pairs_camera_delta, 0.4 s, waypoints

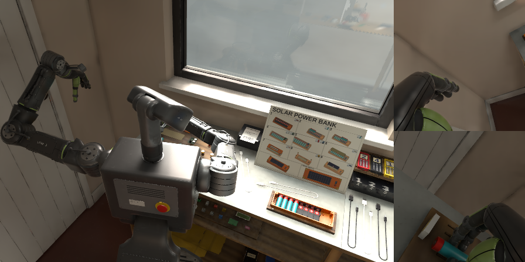R -231 38 1524, -15 74 65, -89 -39 24, 13, tips 15 32 124, 24 60 125, 6 60 125, -10 40 59, -21 40 54. L -510 -170 1279, -2 79 62, -17 60 -78, 96, tips 15 12 123, 21 -106 124, 4 -106 125, -13 -107 122, -28 -104 102. Base. Camera 1006, 3 -79 -62

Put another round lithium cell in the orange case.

R: position x=+1 y=-33 z=-27 rotation rx=+0.1 ry=+0.0 rz=+0.0 grip=-13 thumb thumb_x=+1 thumb_y=+13 thumb_z=-4 index index_x=-1 index_y=-7 index_z=-3 middle middle_x=-1 middle_y=-6 middle_z=-3 ring ring_x=+0 ring_y=+1 ring_z=-3 little little_x=+0 little_y=+1 little_z=-2 | L: position x=+0 y=+0 z=+0 | base forward=+0 left=+0 turn_left=+0.0
